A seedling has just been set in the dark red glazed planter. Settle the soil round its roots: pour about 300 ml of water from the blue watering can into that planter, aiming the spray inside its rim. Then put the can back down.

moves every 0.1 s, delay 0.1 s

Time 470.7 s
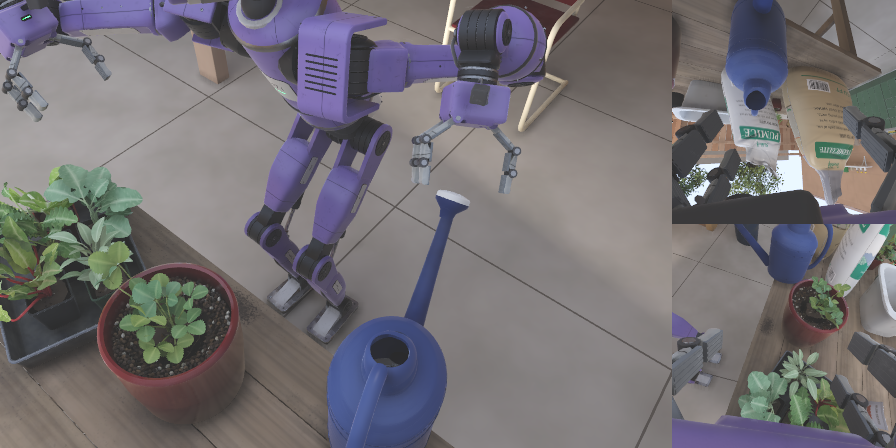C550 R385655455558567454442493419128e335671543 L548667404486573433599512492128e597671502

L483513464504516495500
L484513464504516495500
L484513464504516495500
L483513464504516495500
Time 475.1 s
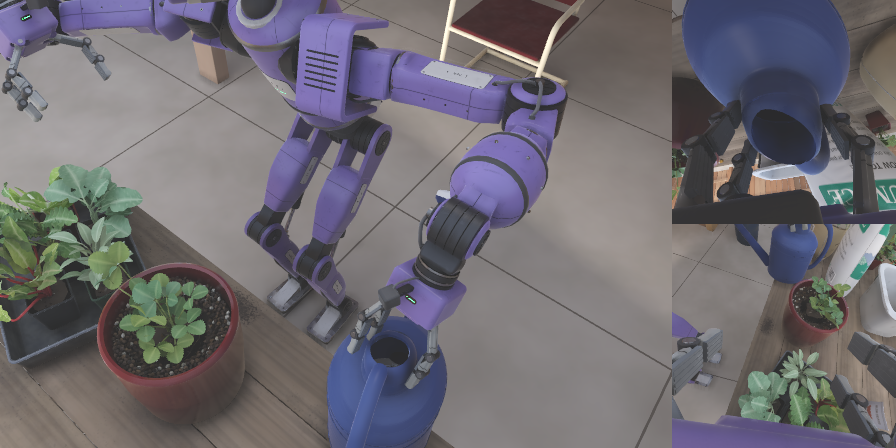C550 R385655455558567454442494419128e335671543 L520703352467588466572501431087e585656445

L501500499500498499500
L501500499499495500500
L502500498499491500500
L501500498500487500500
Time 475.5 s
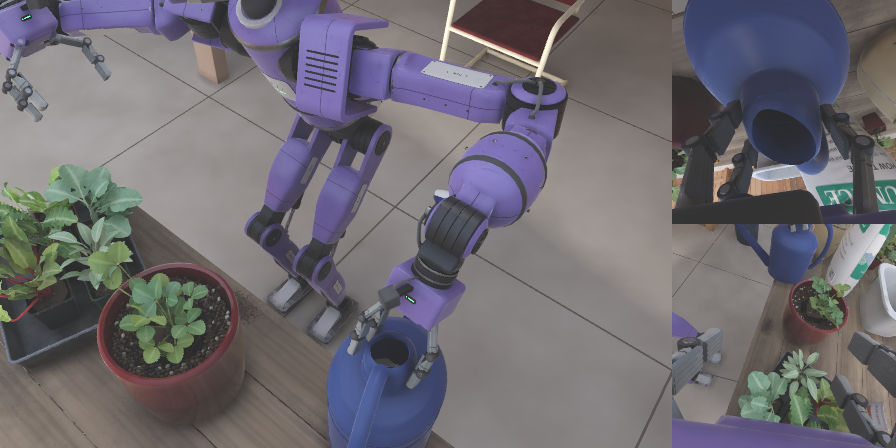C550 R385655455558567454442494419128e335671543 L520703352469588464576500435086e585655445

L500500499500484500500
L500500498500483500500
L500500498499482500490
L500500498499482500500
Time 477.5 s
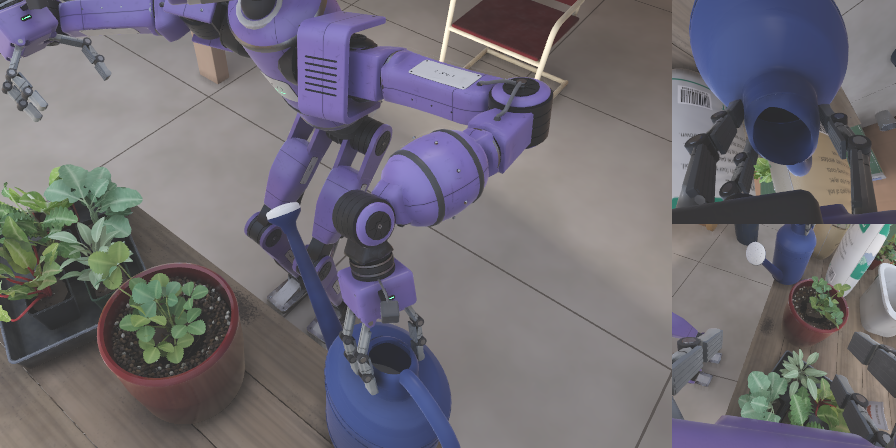C550 R385655455558567454442494419128e335671543 L520702351519588457591501542083e573646432

hold
hold
L500501500500498499525
hold
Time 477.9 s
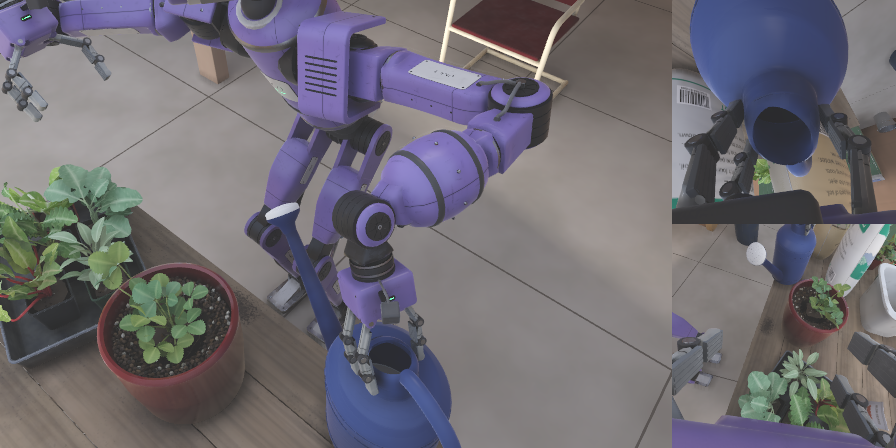C550 R385655455558567454442494419128e335672543 L520702351520588458590500543083e573646431

hold
hold
hold
hold
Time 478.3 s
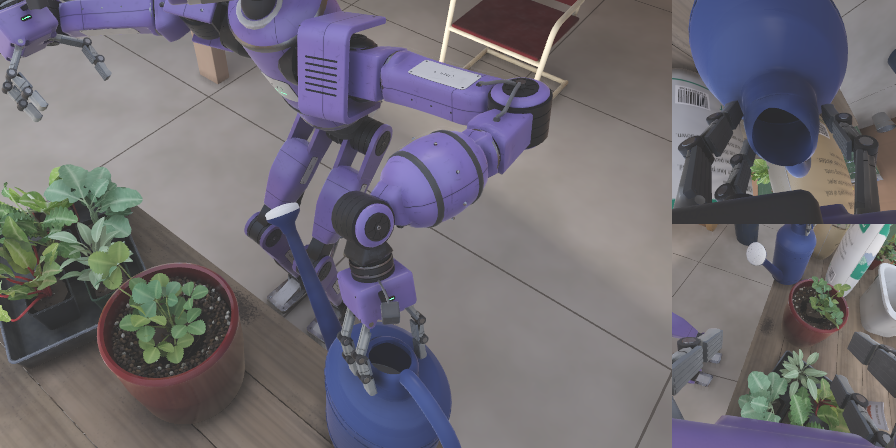C550 R385655455558567454442494419128e335672543 L521703351520588458590500544105e573646431

L500499500500499500500
hold
hold
L499497500499501500500
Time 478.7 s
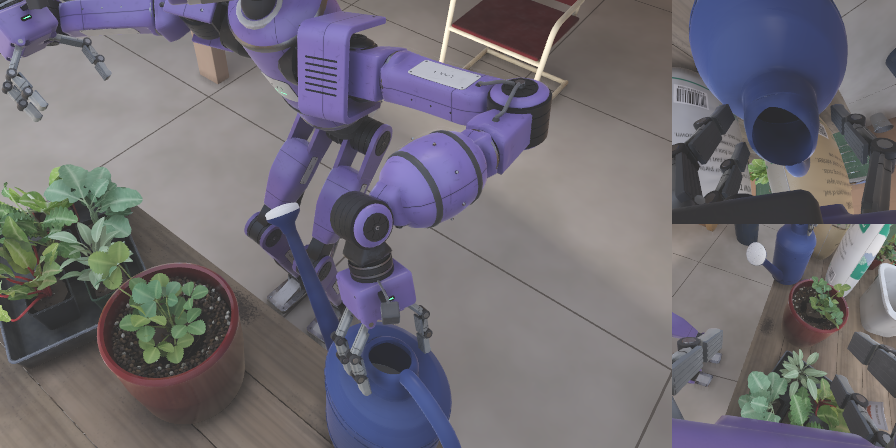C550 R385655455558567454442494419128e335672543 L521703351521588458590500544108e573646431

L499492501499502499500
L498482504498504498500
L498474506496506497500e505499506
L500470506494509496500e507498509
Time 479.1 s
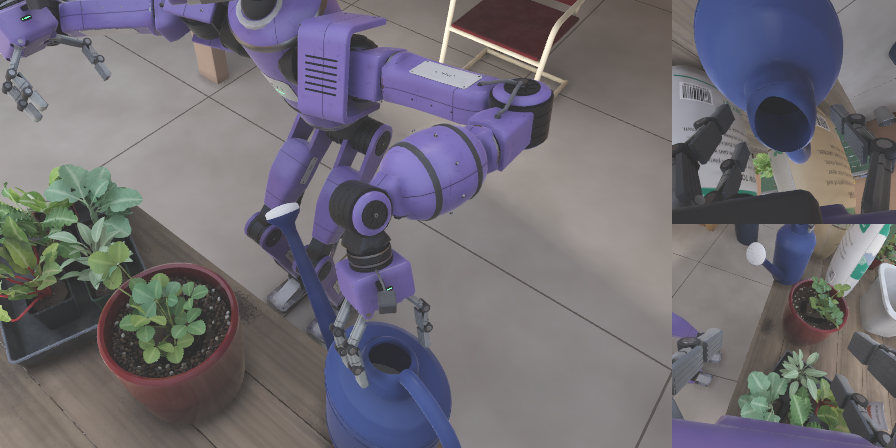C550 R385655455558567454442494419128e335672543 L520695352520586453592499539108e574646433

L503472505494511495500e511502512
L506477503493513495500
L510484500492514494500
L512488499491514494500
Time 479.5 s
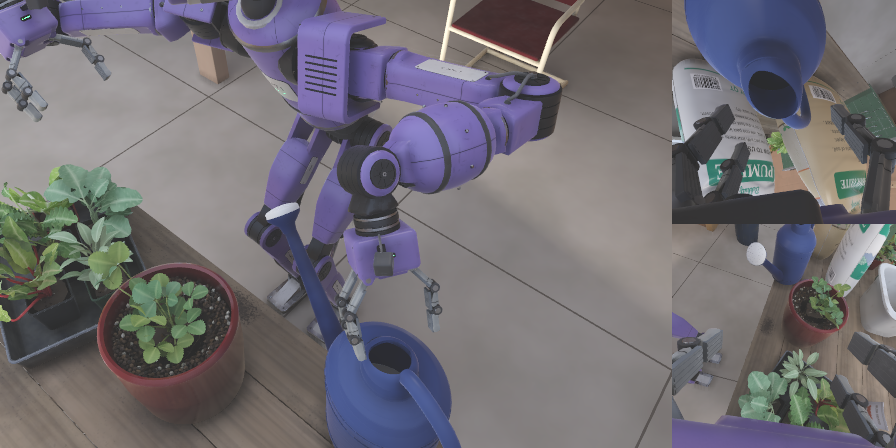C550 R385655455558567454442494419128e335672543 L522685354516579441598495520108e580648439

L513489499491514494500
L513489500491514494500
L512489500491514494500
L512489500491514494500
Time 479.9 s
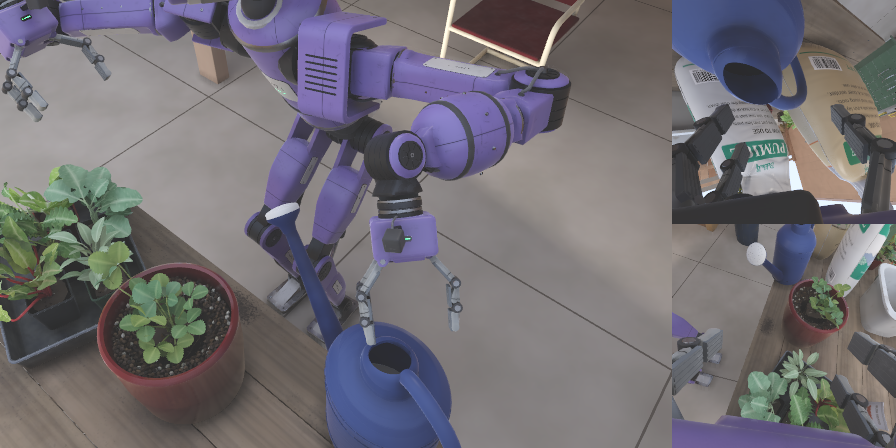C550 R385655455558567454442494419128e335672543 L528680354509568427599487500108e587653450

L513490499492514494500
L514493499492515494500e513510529
L514497500491515494500
L515500500491514494500
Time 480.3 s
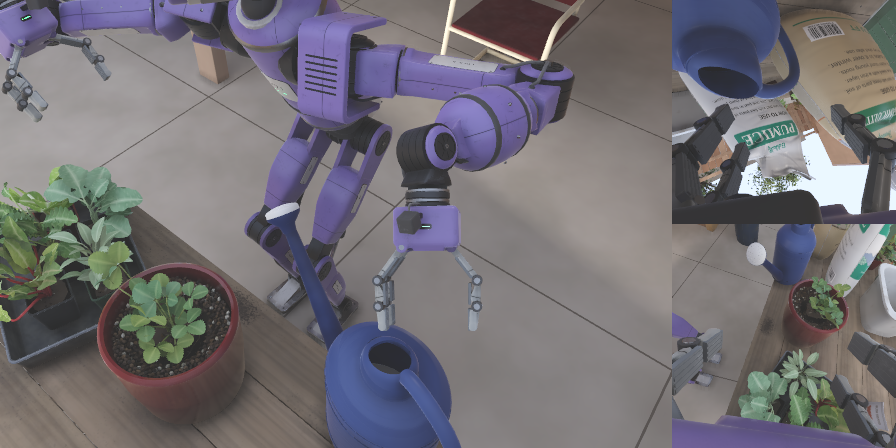C550 R385655455558567454442494419128e335672543 L534677353497558418595475480108e593658463

L515502500491514494500
L515503499491515494500
L515504499491515495500
L515504500492515495500e505505527
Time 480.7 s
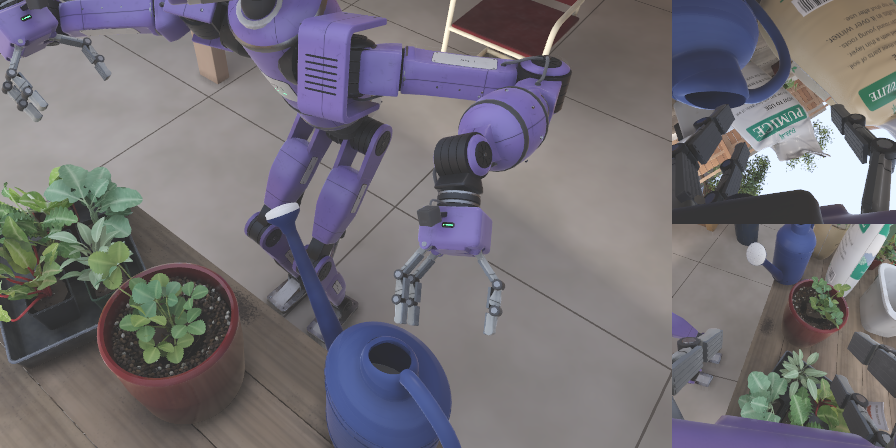C550 R385655455558567454442494419128e335672543 L541678353483547413585463463108e597665476

L516505500492515494500e503497523
L515505500491514494500e502496520
L515505499491514494500e502504517
L515505498491514494500e501517511
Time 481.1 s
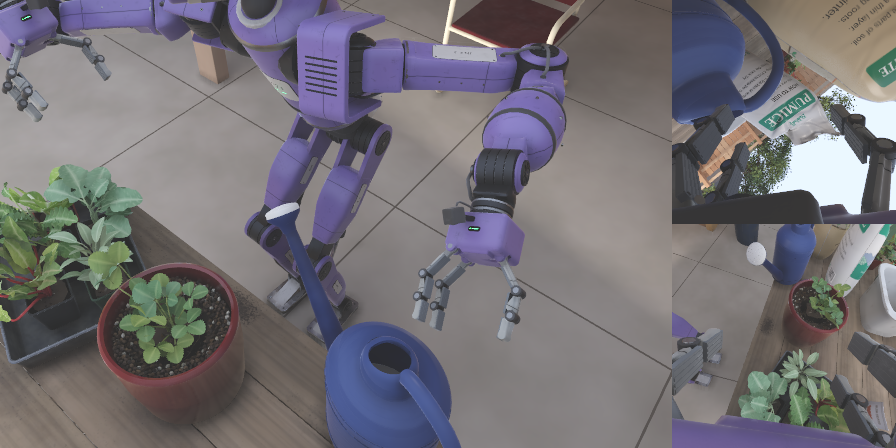C550 R385655455558567454442494419128e335671543 L547680353468538413572450451108e598665485

L515506497491514493500e499534504
L513509496491515493500e496548497
L510510495491515494500e492553490
L509511495491515494500e488552484
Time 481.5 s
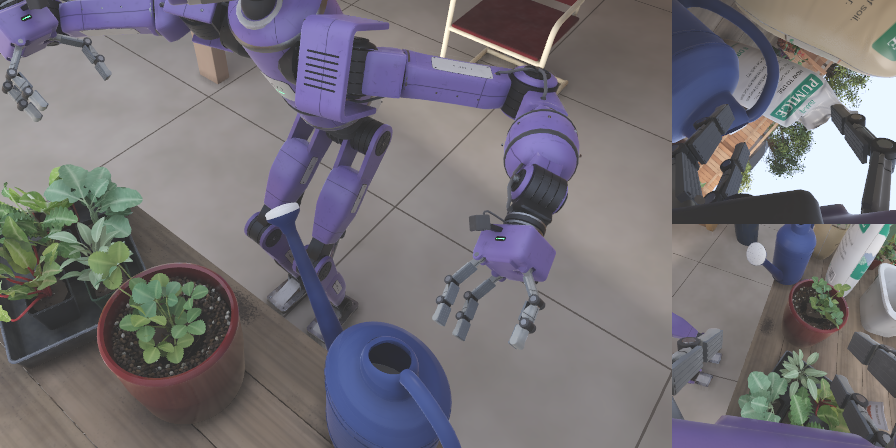C550 R385655455558567454442493419128e335671543 L553683351452530418555437445108e596684483

L509512495492515493500
L509512495492515493500
L509511495491514493500
L509511495491514494500
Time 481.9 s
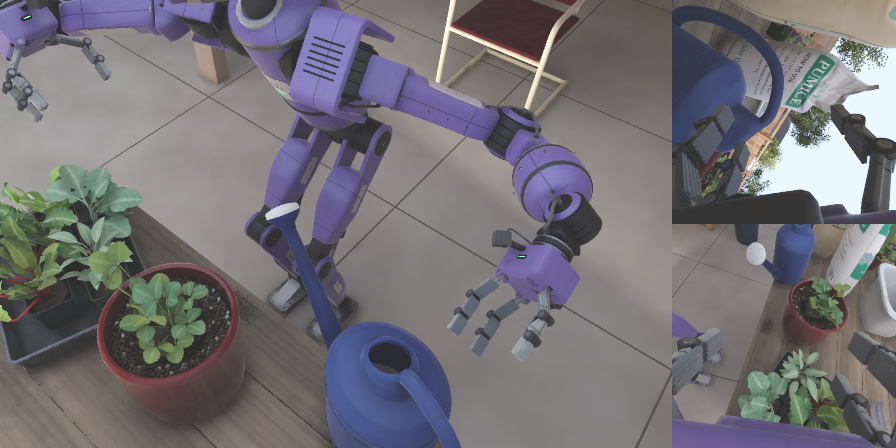C550 R385655455558567454442493419128e335671543 L557688349437525427535425444108e590700474

L509511495492514494500
L508509496493512494500
L506508497494509496500
L504505498496506497500
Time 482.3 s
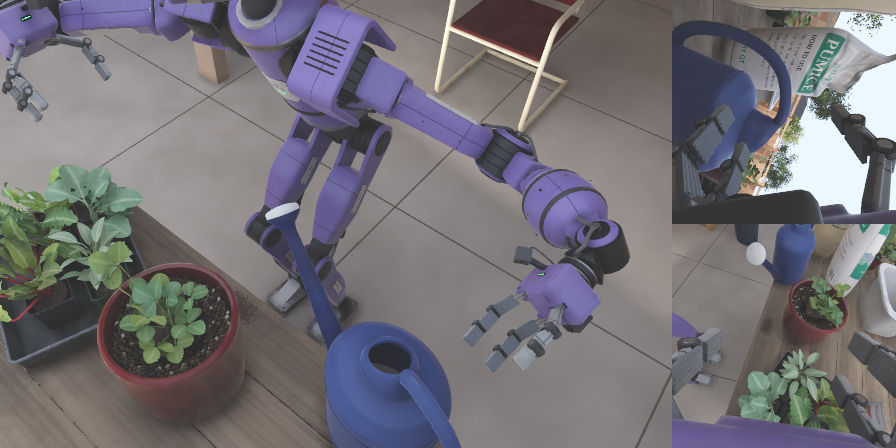C550 R385655455558567454442493419128e335671543 L561693348425522437519416448108e586703464

L502502499
hold
L500500500500500500500
hold
hold
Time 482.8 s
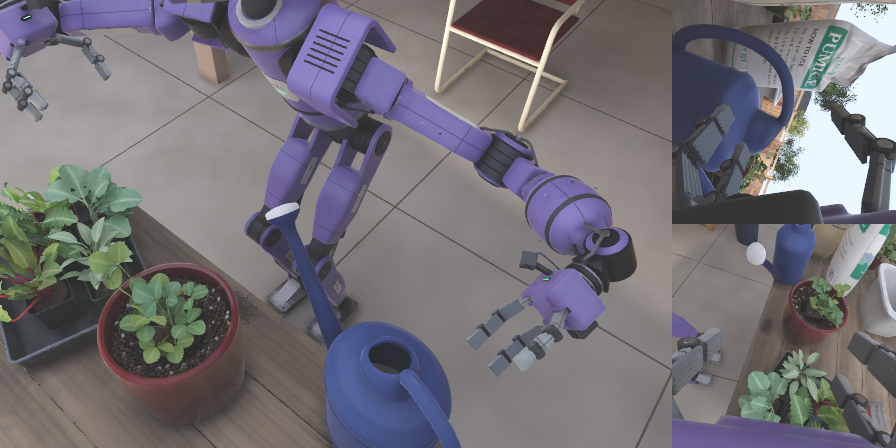C550 R385655455558567454442494419128e335671543 L561693347424522439516415449108e586703463

L500500498500501500460
L498500495500503500460
L495501488500506500460
L493501482501508500500
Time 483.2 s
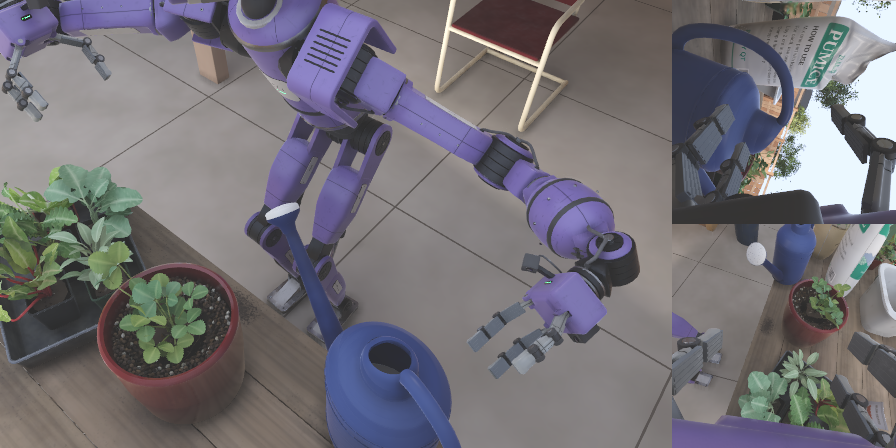C550 R385655455558567454442493419128e335671543 L560693345421522443514415449107e585701458

L491500479501510499460
L489500479500511499461
L485501480500509500500
L481503482500506500500
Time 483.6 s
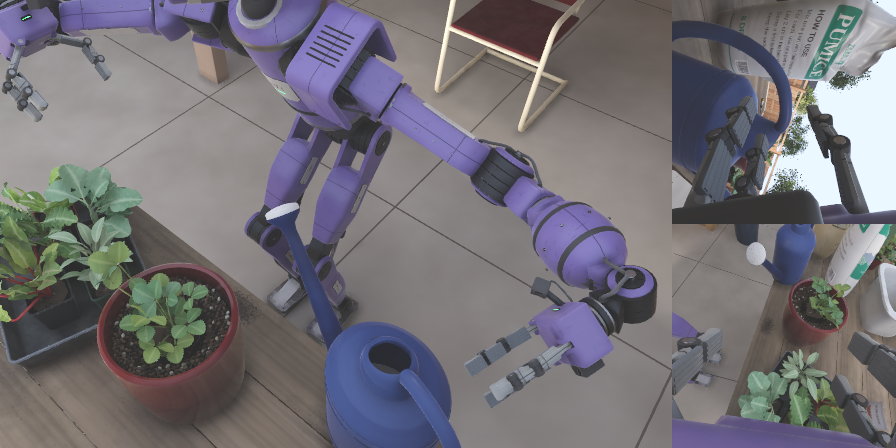C550 R385655455557568454442493419128e335671543 L555694336413522456505416447056e578694440

L477505484
L474506486
L473507487
L473507487
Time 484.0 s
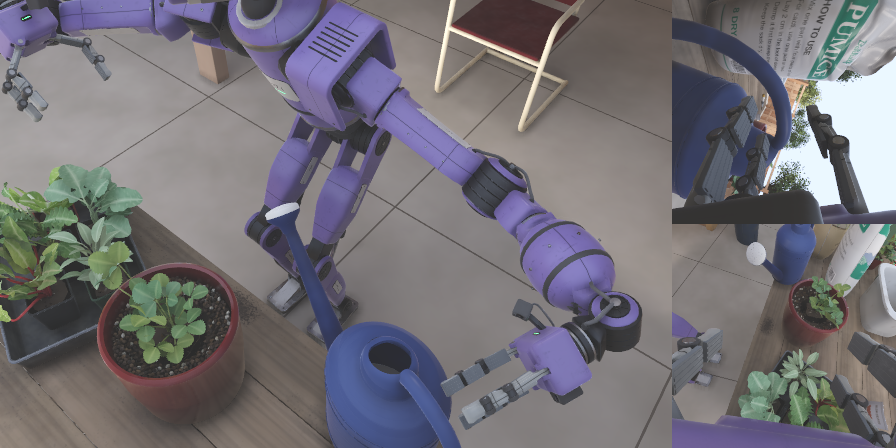C550 R385655455558568454442493419128e335671543 L544696329412522458504415447056e574695434

L475507488
L478506490
L481505492
L485504493
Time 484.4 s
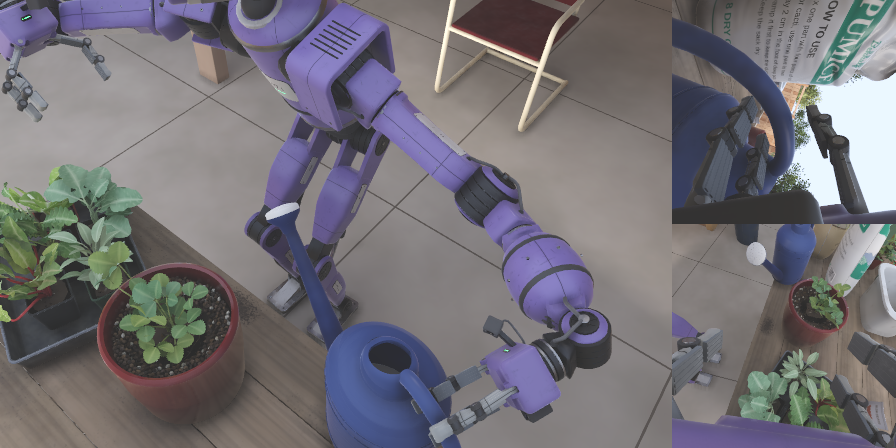C550 R385655455558568454442494419128e335671543 L534699324412523458504416447056e570698432

L490502495
L495501497
L498501499
hold
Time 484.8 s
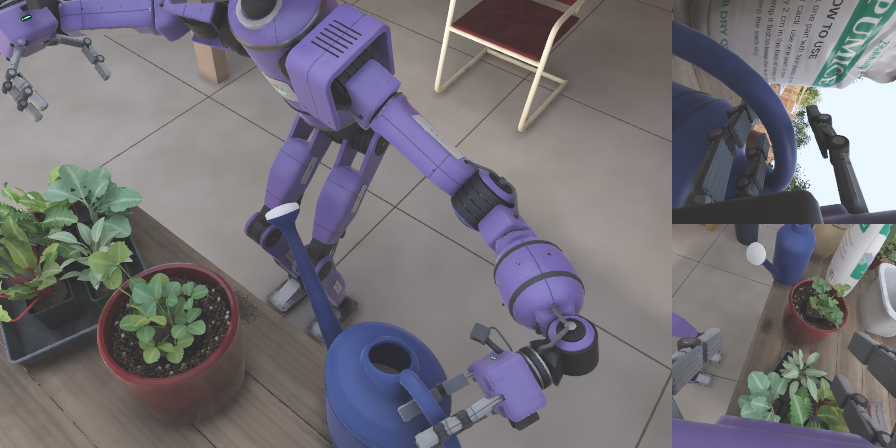C550 R385655455558567454442494419128e335671543 L531700323412523458504416447057e569698430

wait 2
L500500500500500500460
L500500500500500500460
L500500500500500500460
L500499500500500500460
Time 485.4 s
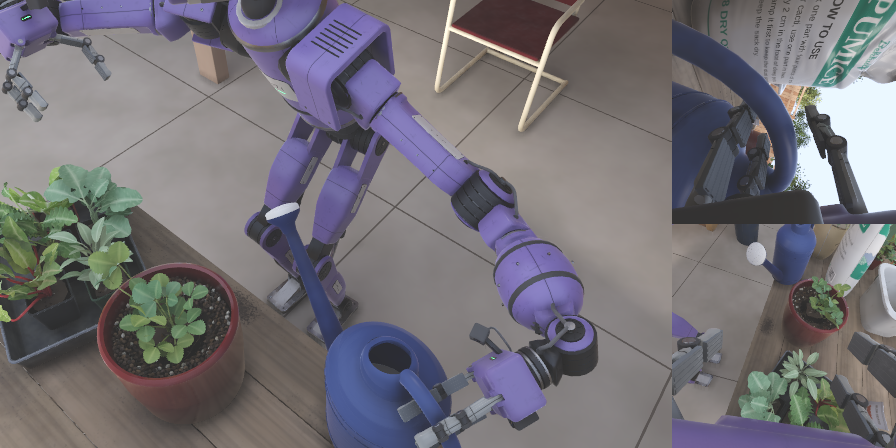C550 R385655455558567454442494419128e335671543 L531700323412523458504416447039e569698431

L500499500500500500461
hold
hold
hold
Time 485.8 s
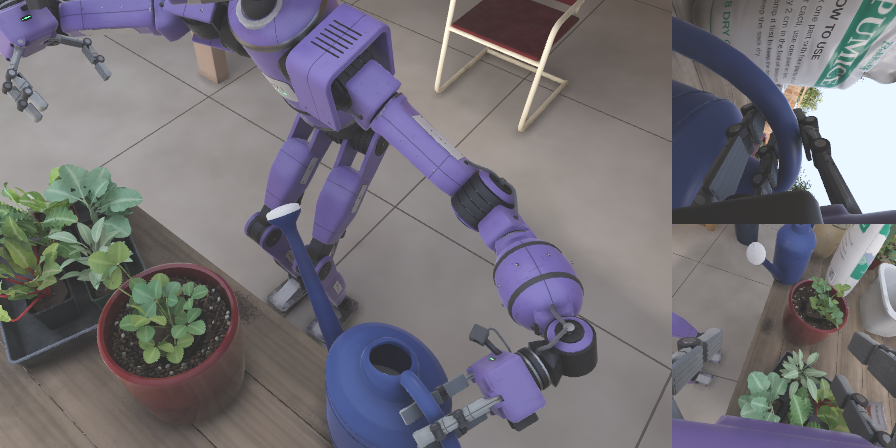C550 R385655455558568454442494419128e335671543 L531701323412523458504416447027e569699431

L500495500
L500495501
L498493503499500500500
L496490507497500499500
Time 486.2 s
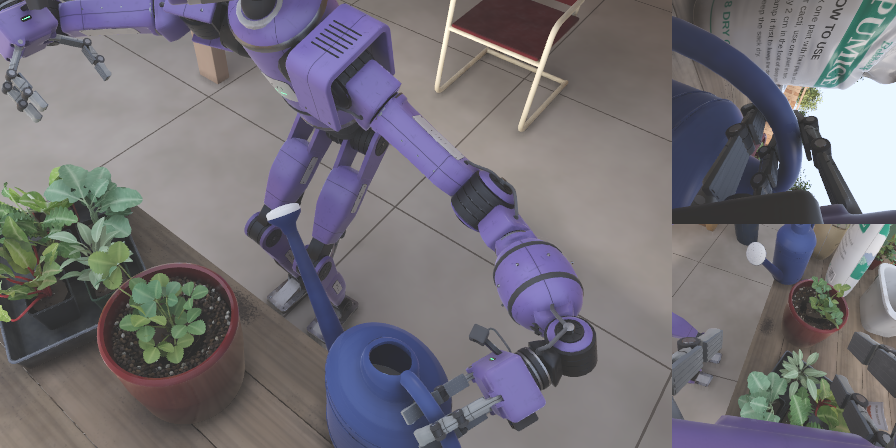C550 R385655454558568454442494419128e335671543 L531700323412523458503415447025e570699431

L493487511496500498500
L491484515495501497500
L489479519494501496500
L488478521493501496500
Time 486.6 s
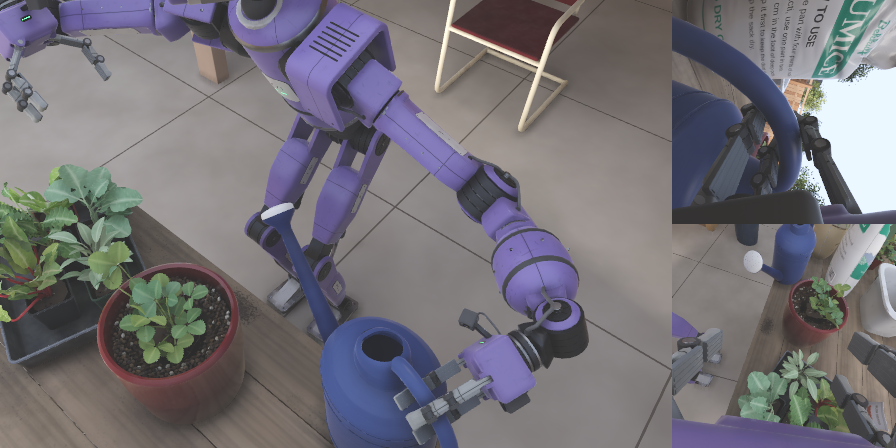C550 R385655454558568454442494419128e335671543 L527695329414525455499411454024e575701439

L487477522493502496500
L487477522494502497500
L488475521494501497500
L489473520495501498500
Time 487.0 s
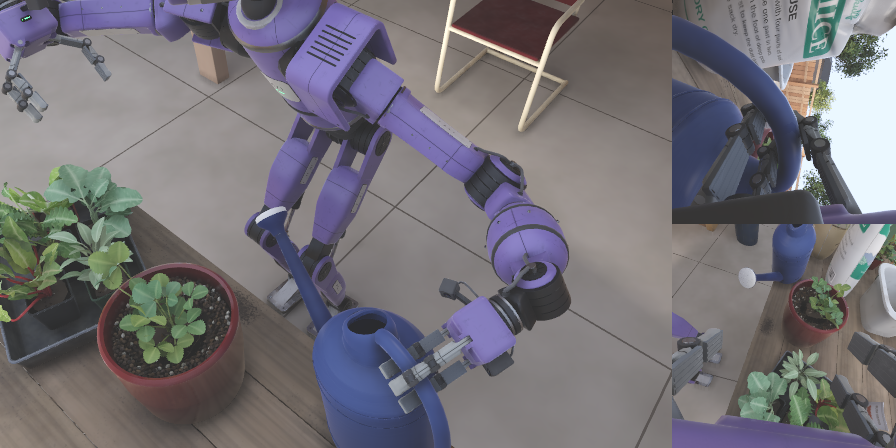C550 R385655454558568454442494419128e335671543 L521688338416526452491406466024e579702447

L492468517498500499500
L495462513500499500500
L499459509501499500500
L502456505503498501500
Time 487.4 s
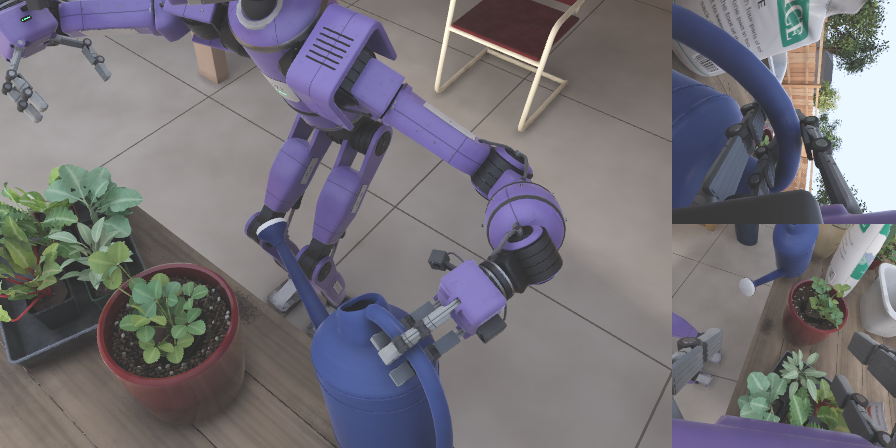C550 R385655454558568454442494419128e335671543 L519675343418525449487405473027e582698449

L505458501503496502500
L508455499503495502500
L511458498502494501500
L512463497501493501500
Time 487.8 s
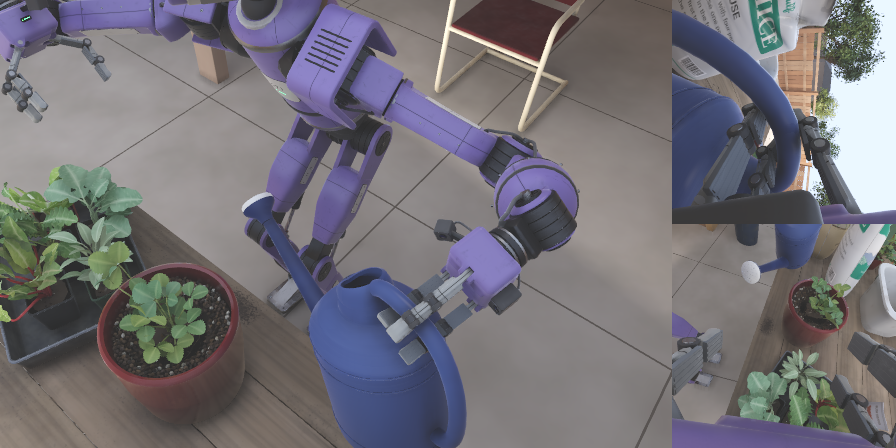C550 R385655454558568454442494419128e335671543 L522659342422526444490405471027e584688447

L513472497502491502500
L514477496502489502500
L514481496503488502500
L515484496502488502500
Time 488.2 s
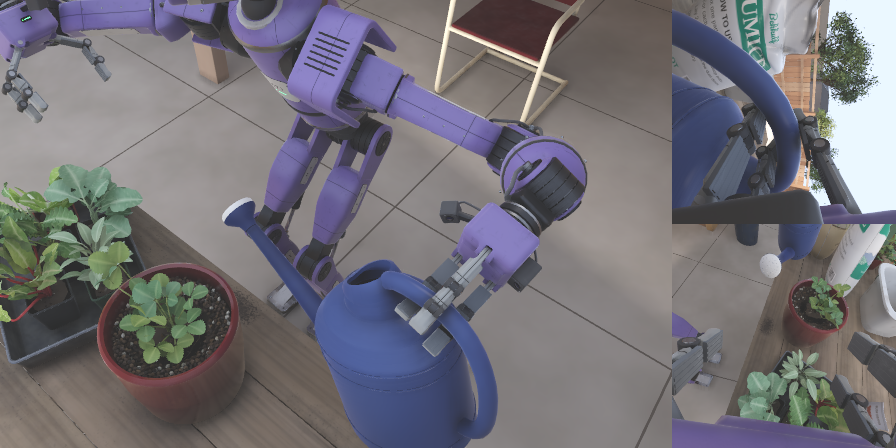C550 R385655454558568454442494419128e335671543 L528651339433525431495405470027e587683450

L516485496502488502500
L517486496503488502500
L516484496503488503500
L515484496502488503500
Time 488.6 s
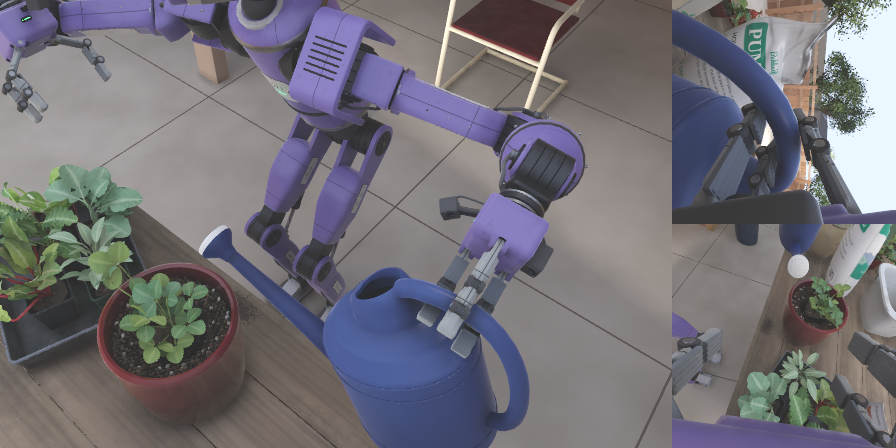C550 R385655454558568454442494419128e335671543 L535648336448526418501405469027e589678453

L514484497501489503500
L513485498501490503500
L511487499503492504500
L509488500503494504500
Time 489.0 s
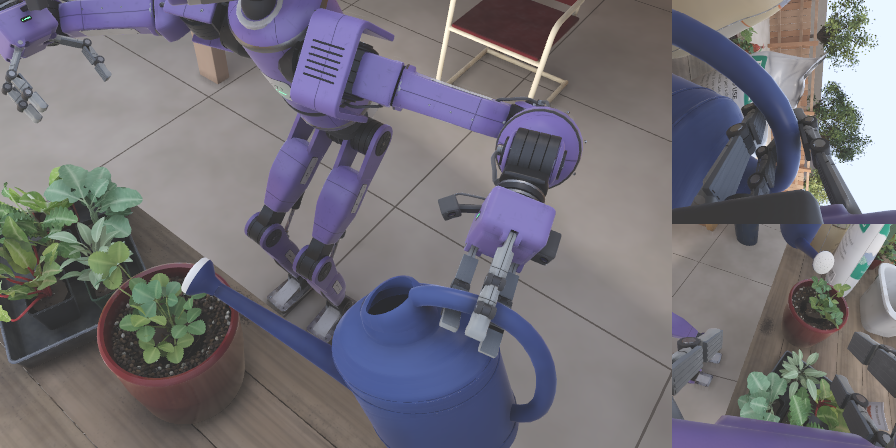C550 R385655454558568454442494419128e335671543 L541644333462525411505405470027e590674455

L506489501502496504500
L503491502501497503500
L501493503502499503500
L500494503502500504500
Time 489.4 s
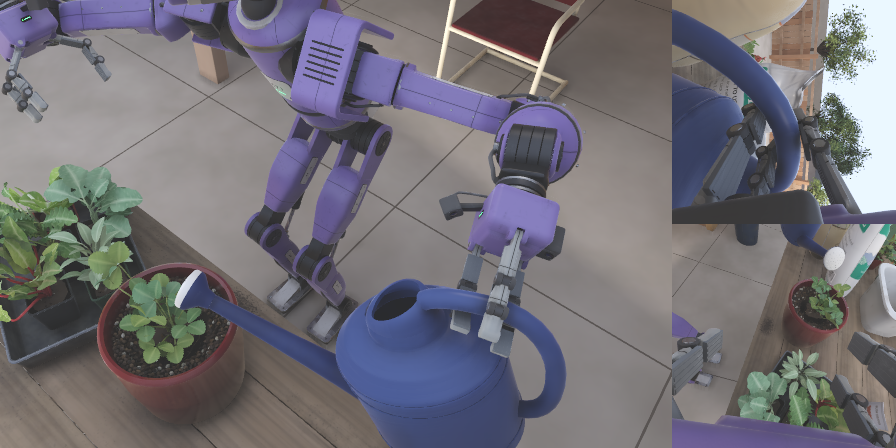C550 R385655454558568454442494419128e335671543 L542643332467526409507405470027e590672455

L499493503502500506500
hold
L499492504502500504500
hold
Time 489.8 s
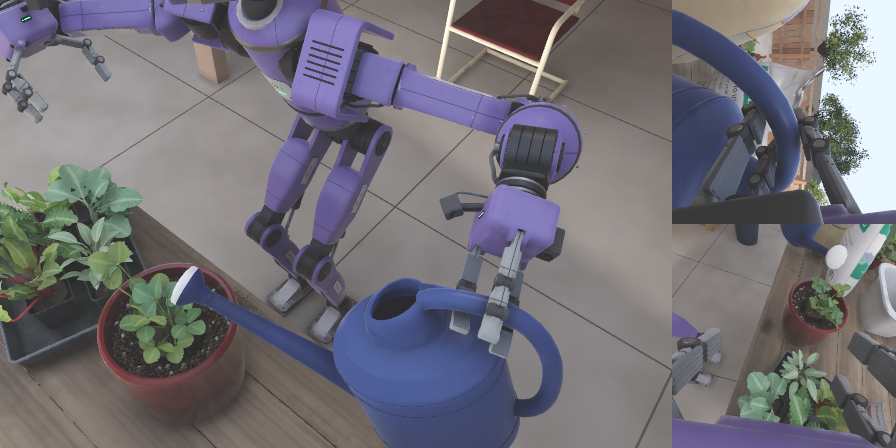C550 R385655454558568454442494419128e335671543 L542643332466526410510405469027e590673454

hold
hold
L499493504502500505500
L499491505
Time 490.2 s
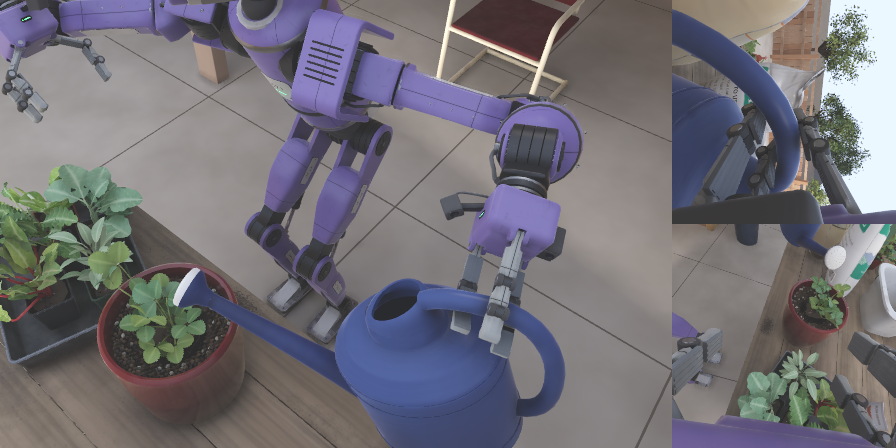C550 R385655454558568454442494419128e335671543 L542643332466526410510405469027e590673454

L499490506
hold
hold
hold
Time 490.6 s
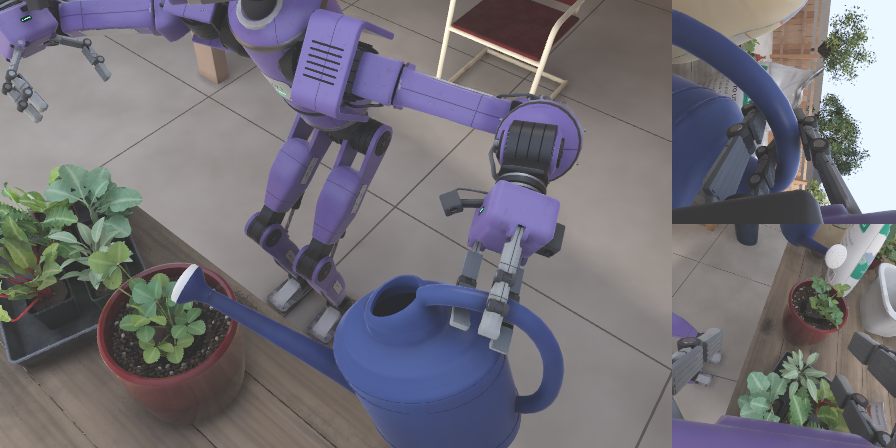C550 R385655454558568454442494419128e335671543 L542643333466526410509405469027e590672455

hold
L498492504
L498490504501500502500
L497487505501500501500
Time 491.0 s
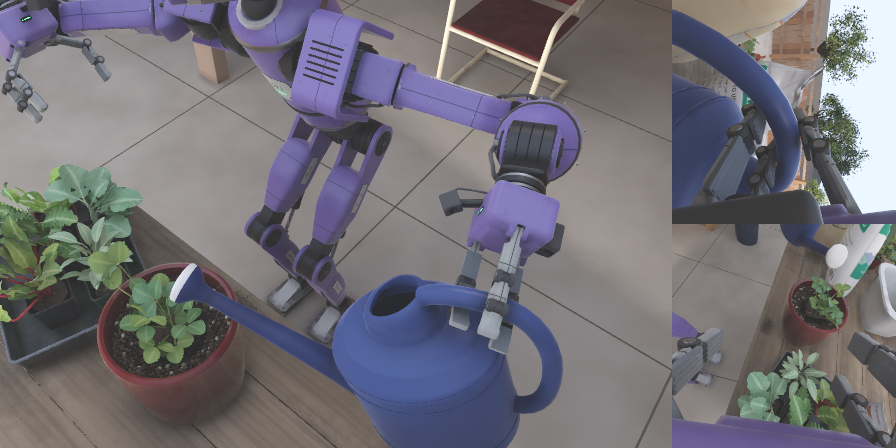C550 R385655454558568454442494419128e335671543 L542642333466526410509405469027e590672454

L495483506500499499500
L491477507499498497500
L488472508499499495500
L485470509498500493500
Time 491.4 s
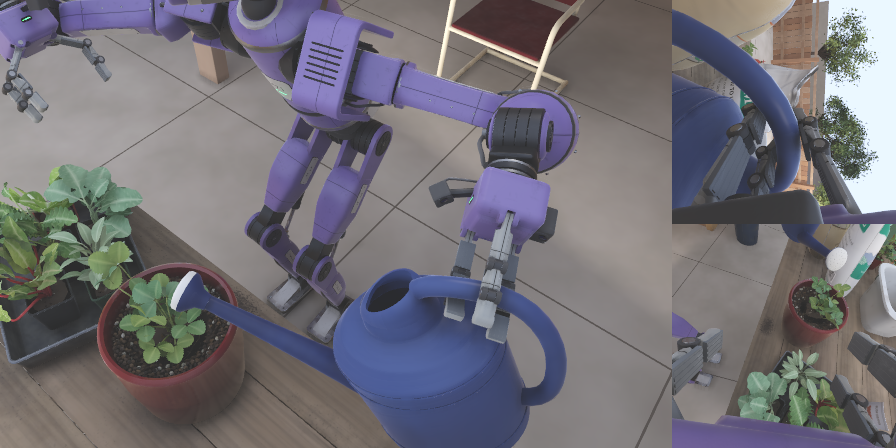C550 R385655454558568454442494419128e335671543 L538635335471527408501404472027e590667452

L484470510498500491500
L482469510497500491500
L480469510497500491500
L479471510497500491500
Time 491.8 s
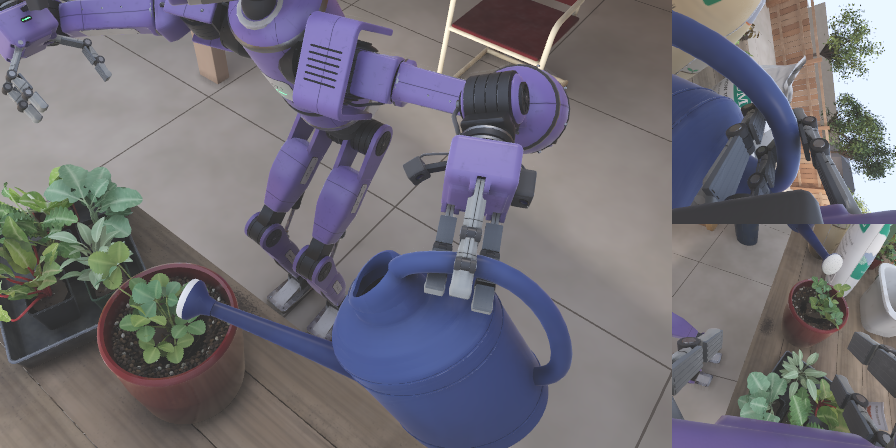C550 R385655454558568454442494419128e335671543 L530625337476527407486404476027e587660447

L480474510497501491500
L484479509498501492500
L489483507499501493500
L494487505499500496500
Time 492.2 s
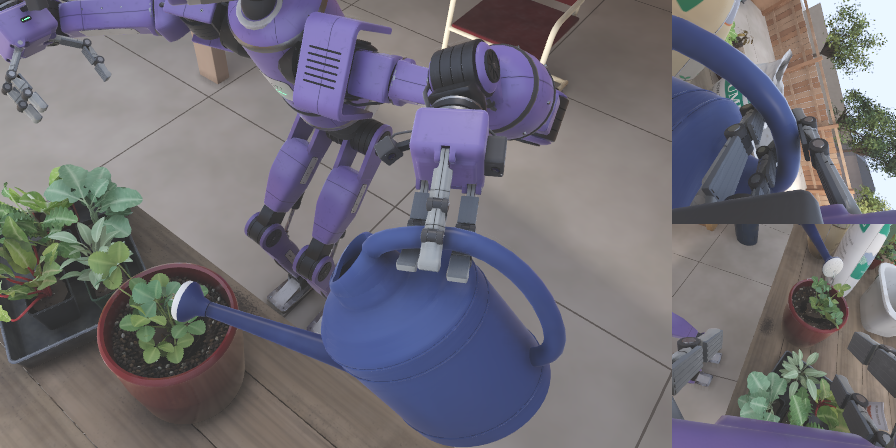C550 R385655454558568454442494419128e335671543 L523618340478527406475405479025e584655443

L497491505499500497500
hold
hold
L500494503
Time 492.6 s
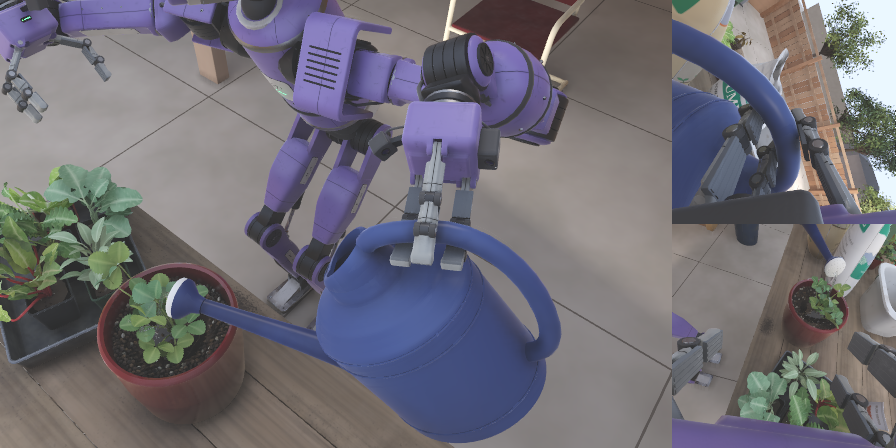C550 R385655454558568454442494419128e335671543 L522617340478526406474405480025e584655443

L500494503499500497500
L500493504499500496500
L500494504
L499494503500500496500
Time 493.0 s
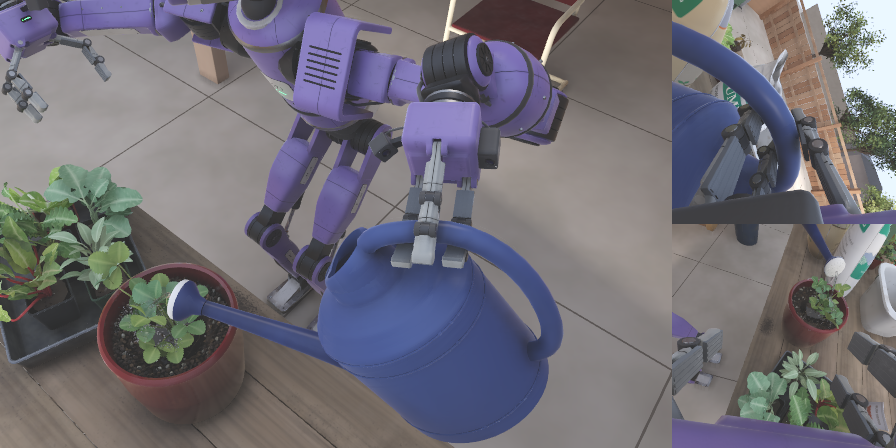C550 R385655454558568454442494419128e335671543 L523617340479525406472406481025e584655443

L499495503
hold
hold
hold
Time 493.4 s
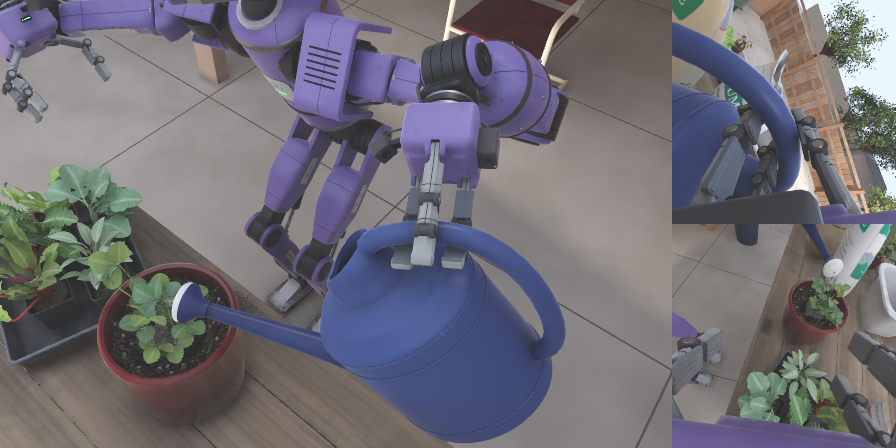C550 R385655454558568454442494419128e335671543 L523617340479526406472406481025e584655443

hold
hold
hold
hold
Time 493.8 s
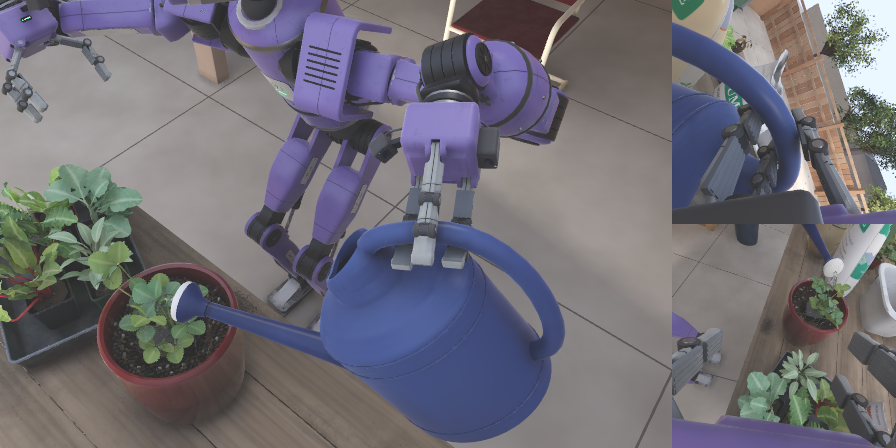C550 R385655454558568454442494419128e335671543 L523617340479526406471406481025e583655443

hold
hold
hold
hold
